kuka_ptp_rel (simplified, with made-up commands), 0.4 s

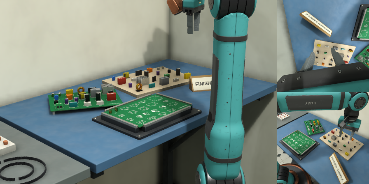R joints 46 -7 100 0 88 -57, 422 -372 235, 0 0 -100, -19 98 0, 53. Base. Camera -585 1161 601, 61 -72 -33, -77 -64 -1

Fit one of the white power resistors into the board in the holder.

PTP_REL {A1 -3.45, A2 1.47, A3 6.75, A4 0.22, A5 -8.31, A6 -30.76}
GRIP(16.3)
